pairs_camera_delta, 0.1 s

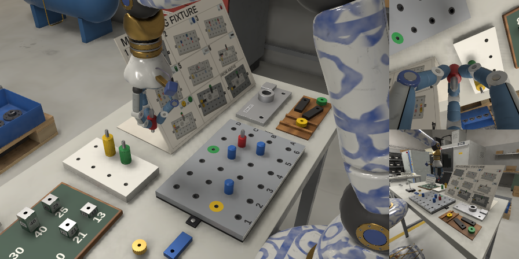R -88 -24 771, 0 80 60, -100 2 -3, 14, tips 0 -15 146, 13 8 146, -13 7 146. Base. Camera 593, -1 -80 -60

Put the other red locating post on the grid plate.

position x=+56 y=+18 z=-21 rotation rx=-0.3 ry=+0.4 rz=-0.5 grip=-14 thumb thumb_x=+0 thumb_y=+11 thumb_z=-6 index index_x=-14 index_y=-10 index_z=-9 middle middle_x=+16 middle_y=-7 middle_z=-9 | base forward=+0 left=+0 turn_left=+0.0
